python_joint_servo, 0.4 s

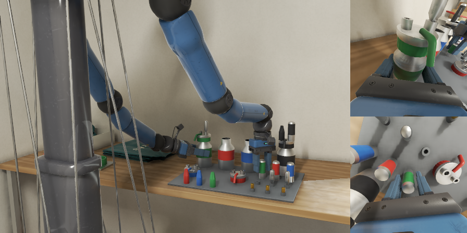R joints 11 31 50 0 -81 -60, 595 -313 890, 0 0 -100, -76 65 0, 40. L joints -11 26 30 111 -38 53, 649 -29 916, 65 -71 -26, -74 -68 1, 71. Torso joints 830. Base. Camera -775 -730 1338, 85 51 -16, 51 -86 -3
right.servo_j([0.185, 0.535, 0.875, -0.002, -1.411, -1.050])
right.gripper.move(0.040)
left.servo_j([-0.199, 0.447, 0.528, 1.944, -0.658, 0.931])
left.gripper.move(0.071)
torso.move(0.830)
base.move(0.000, 0.000, 0.000)

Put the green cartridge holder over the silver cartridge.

right.servo_j([0.189, 0.535, 0.877, 0.005, -1.412, -1.054])
right.gripper.move(0.017)
left.servo_j([-0.199, 0.444, 0.533, 1.943, -0.659, 0.935])
left.gripper.move(0.060)
